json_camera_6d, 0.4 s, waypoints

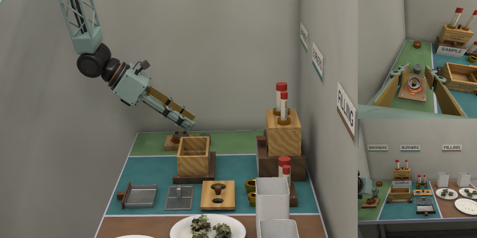R 22 1 1864, 83 54 16, -4 34 -94, 56. Camera 706, -5 -94 -33
{"arm": {"position": [0.022, 0.001, 1.864], "rotation": [0.561, -0.769, -0.306, -0.041, 0.343, -0.938], "gripper": 0.056}}

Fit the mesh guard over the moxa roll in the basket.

{"arm": {"position": [0.054, 0.001, 1.861], "rotation": [0.895, -0.396, -0.203, -0.061, 0.343, -0.937], "gripper": 0.056}}
